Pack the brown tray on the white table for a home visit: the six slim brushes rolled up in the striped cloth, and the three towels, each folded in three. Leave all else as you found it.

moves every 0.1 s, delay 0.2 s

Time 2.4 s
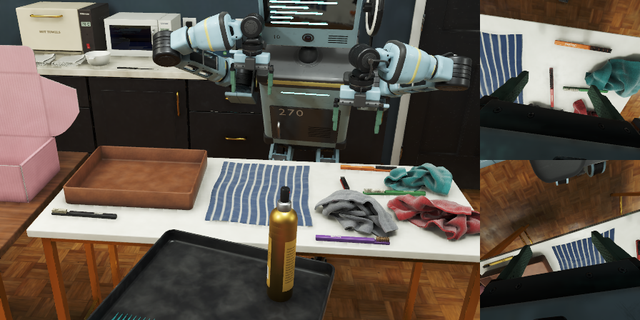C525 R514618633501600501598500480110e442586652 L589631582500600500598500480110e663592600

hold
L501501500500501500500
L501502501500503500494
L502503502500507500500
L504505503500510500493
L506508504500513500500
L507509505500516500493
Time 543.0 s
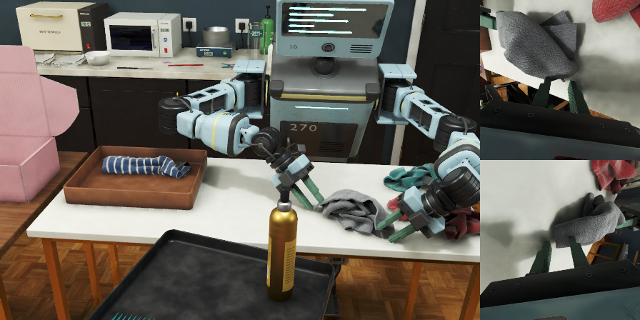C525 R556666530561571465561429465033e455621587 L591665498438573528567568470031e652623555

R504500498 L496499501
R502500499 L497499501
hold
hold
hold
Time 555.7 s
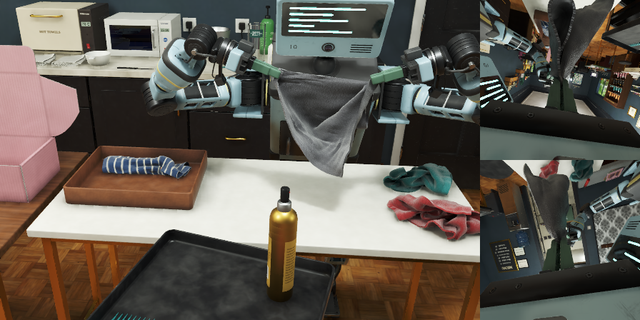C525 R529580547592533481520500598004e442612603 L584579538406533511488500401002e683609569

hold
hold
hold
hold
hold
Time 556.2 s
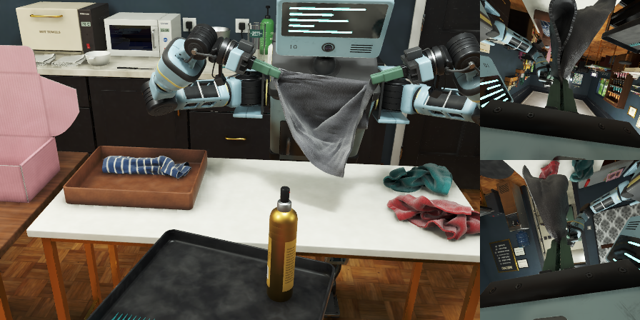C525 R529580547592533481520500598004e442612603 L584579538406533511488500401002e683609569

hold
hold
R496499499 L504500498
R498499499 L502500499
R499500499 L501500499
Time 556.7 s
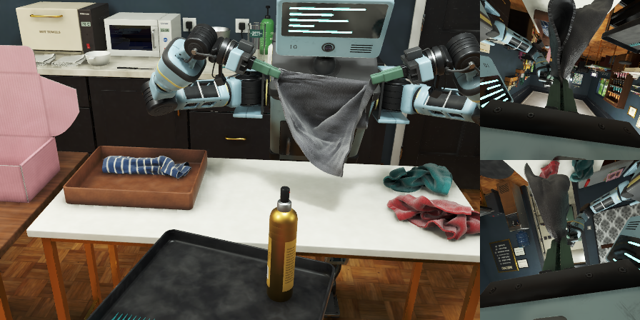C525 R529580547592533481520500598004e442612603 L584579538406533511488500401002e683609569

R501500498 L500501499
L500501499
hold
hold
R499501500
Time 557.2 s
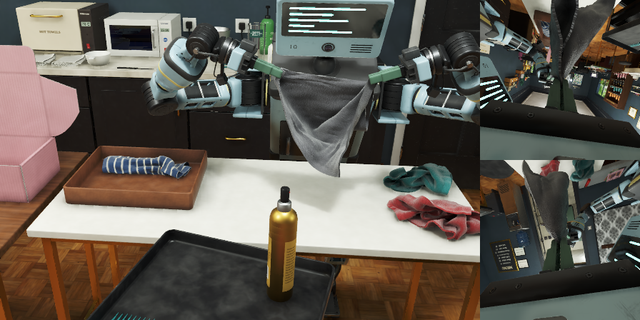C525 R530580547592534481520500598004e442612602 L583579538407534512488500401002e682609568

hold
hold
hold
hold
hold
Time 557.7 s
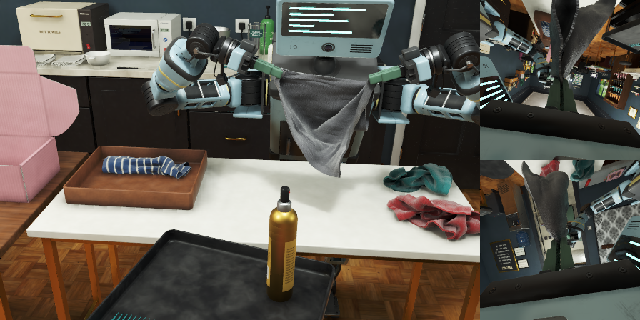C525 R530580547592534481520500598004e442612602 L583579538407534512488500401002e682609568

hold
R500498499 L501503499500500501500
R501495499 L500506499500500502500
R504491499501500501500 L499510499501501503500
R506486498501500502500 L497515499501501505500e505513502
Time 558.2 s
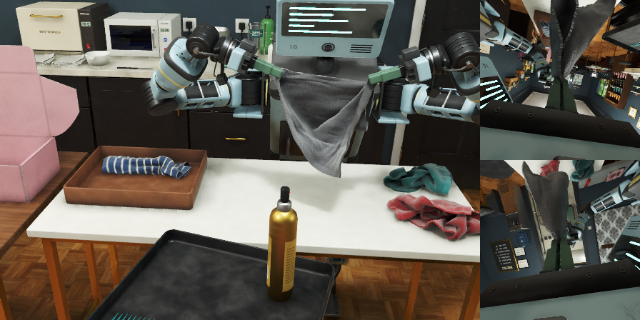C525 R530580547592534481520500598004e442611602 L582579538406533511488500401002e683609568

R509482498 L494519499501502507500
R511480498500500502500 L493522500501502508500
R511481497500500502500 L489524500501502508500
R512483497500500502500 L486523501501502508500
R512485498500500502500 L482523503501502507500
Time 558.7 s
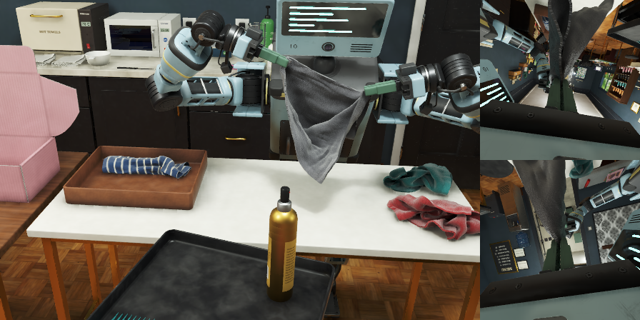C525 R534572546591536481520500598004e447605598 L580588538404523514486500401002e685618569

R512487498 L480523504501502506500e494518497
R512489498500501502500 L477522504501502505500
R511489498500501502500 L477522504501502505500
R510490498500500502500 L479520504501502505500
R508492498 L483517503500502504500
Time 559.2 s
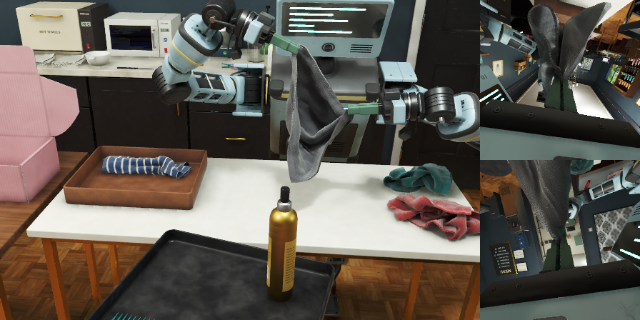C525 R540564544590540481521500598004e454598593 L570600540402510518482500402002e682630568

R506493499500500500500e505491499 L488512502500501502500
R503495500 L493509501500501501500
R501496500 L497506501
hold
R499498500
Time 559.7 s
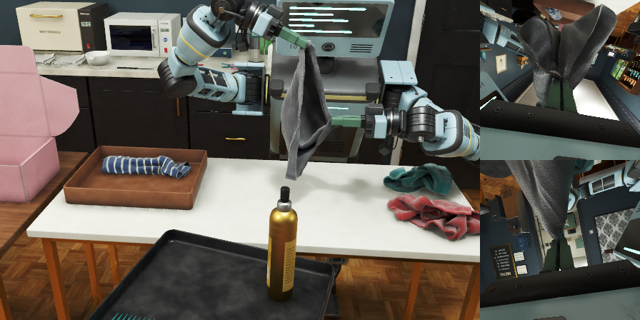C525 R545561544589543481521500598004e458593591 L562607541402503520480500402002e676638566

hold
L501502500
hold
hold
hold
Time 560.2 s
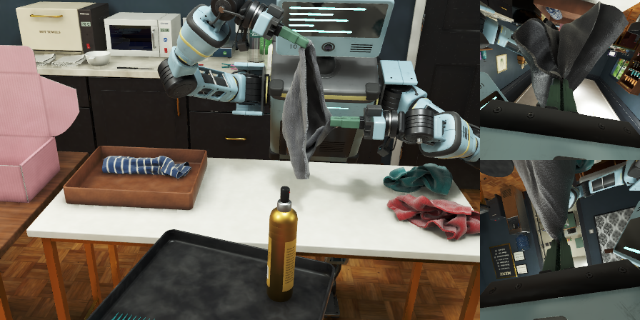C525 R545560544589542481521500598004e458593591 L562607541402502520479500402002e676638566

hold
hold
hold
hold
hold
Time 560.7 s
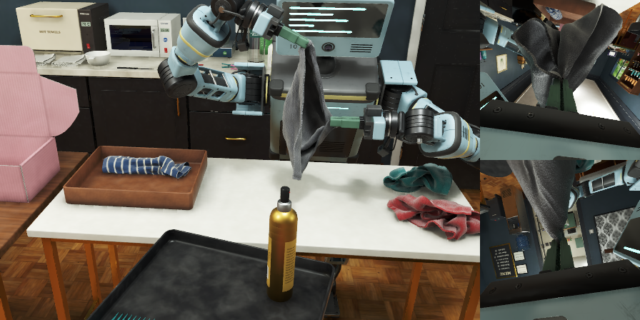C525 R545560544589542481521500598004e458593591 L562607541402502520480500402002e676638566

hold
hold
hold
hold
hold
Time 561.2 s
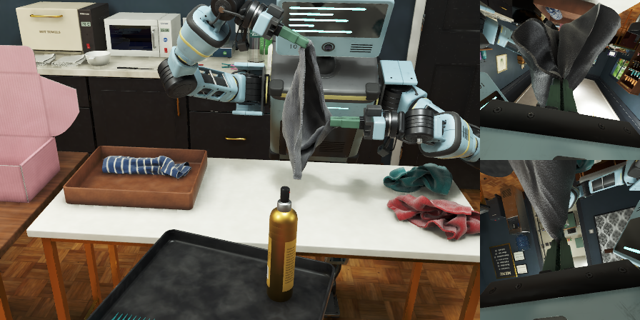C525 R545560544589542481521500598004e458593591 L562607541402502520479500402002e676638566

hold
hold
hold
hold
hold
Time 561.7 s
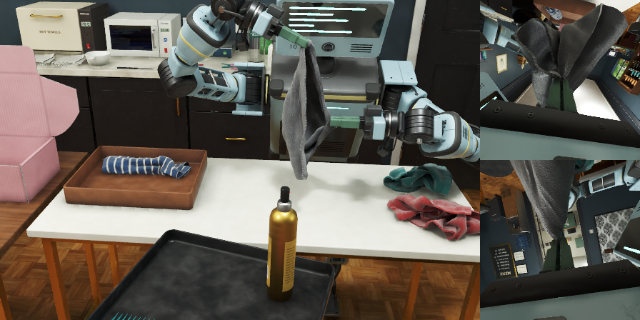C525 R545560544589542481521500598004e458593591 L562607541402502521479500402002e676638566

hold
hold
hold
hold
hold
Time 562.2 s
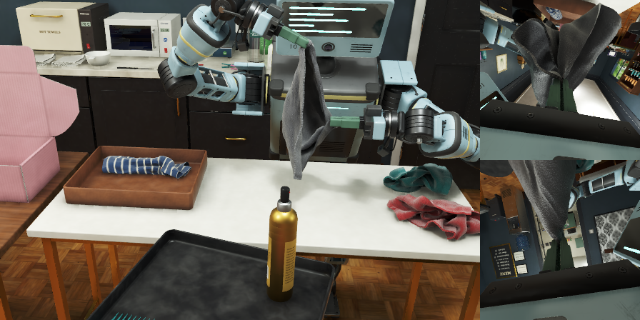C525 R545560544589542481521500598004e458593591 L562607541402502521479500402002e676638566

hold
L498503500
L495504501
L491505501
L488505502
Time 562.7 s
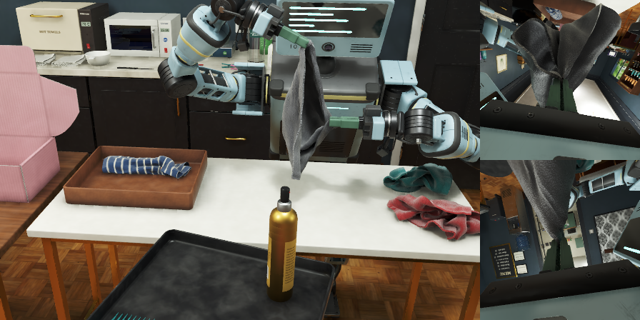C525 R545560544589542481521500598004e458593591 L561607541402502521479500402002e676638566

L489505502
L492504501
hold
hold
hold
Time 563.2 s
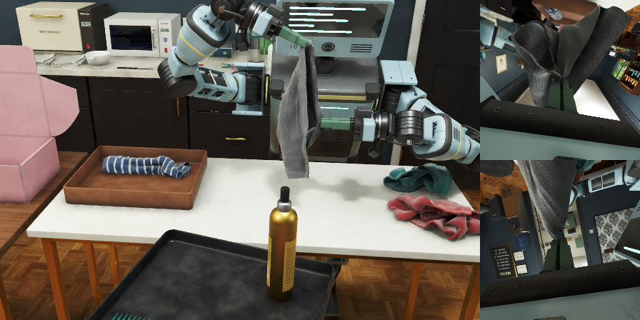C525 R545560544589542481521500598004e458593591 L556609542402502521479500402002e672639564

L499502500500500499518
L498502500500500499532
R500500500500500500500 L496501501
R500501500 L495500501
L495500501
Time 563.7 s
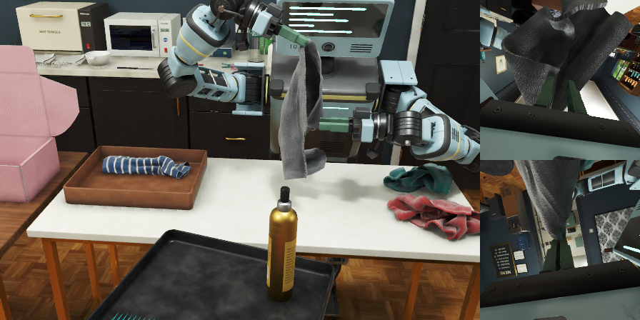C525 R544560544589542481521500598004e458593591 L555609542402503521479500402031e672639564

L496500500e499494498
Le500495499
hold
L500500500
hold
